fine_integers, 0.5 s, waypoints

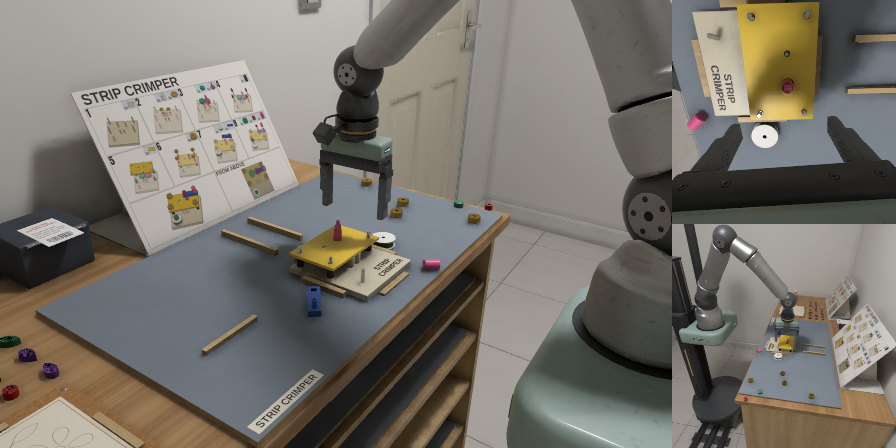R 512 -91 97, 0 0 -100, 100 7 0, 96. Base. Camera 23 670 486, 51 -74 -43, -82 -57 1
51167,-9124,9693,21462,22934,38,9594,0,0,0

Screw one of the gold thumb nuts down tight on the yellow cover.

52015,-24819,5687,19430,24681,19,4075,-2,3,1
